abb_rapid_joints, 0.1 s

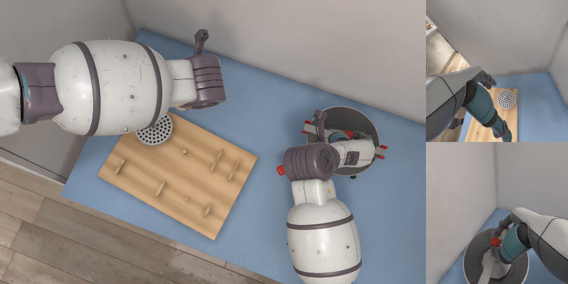R joints 91 49 -54 94 24 -91 119, 910 -405 182, 53 11 -84, 22 -98 1, 4, tips 22 42 152, 34 77 155, 9 56 79. L joints 165 -1 -144 84 134 -82 172, 768 23 290, 25 -7 -97, 46 -87 18, 119, tips 21 14 152, 30 -130 154, 6 -130 154. Torso joints 376. Base. Camera 504 -222 1156, 24 12 -96, 45 -89 0
T_ROB_R: MoveAbsJ [91.2,49.0,-53.9,94.3,24.1,-90.7,119.1], vmax, fine, tool0;
T_ROB_R: g_MoveTo 3.9;
T_ROB_R: Set_thumb [22.1,42.0,151.8];
T_ROB_R: Set_index [33.7,76.9,155.0];
T_ROB_R: Set_middle [9.0,55.6,78.9];
T_ROB_L: MoveAbsJ [164.8,-0.7,-144.0,84.3,133.8,-82.1,171.7], vmax, fine, tool0;
T_ROB_L: g_MoveTo 119.0;
T_ROB_L: Set_thumb [21.4,13.5,151.9];
T_ROB_L: Set_index [29.9,-129.6,153.6];
T_ROB_L: Set_middle [5.8,-130.1,154.5];
Set_torso [375.9];
Set_base [0.0,0.0,0.0];

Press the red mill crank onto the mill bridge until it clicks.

T_ROB_R: MoveAbsJ [90.5,48.9,-54.2,93.7,23.6,-89.6,119.5], vmax, fine, tool0;
T_ROB_R: g_MoveTo 0.0;
T_ROB_R: Set_thumb [24.0,69.9,140.7];
T_ROB_R: Set_index [29.7,46.1,141.6];
T_ROB_R: Set_middle [9.0,55.7,78.8];
T_ROB_L: MoveAbsJ [164.6,-0.9,-144.0,84.0,133.8,-82.2,171.6], vmax, fine, tool0;
Set_base [0.1,0.0,0.0];
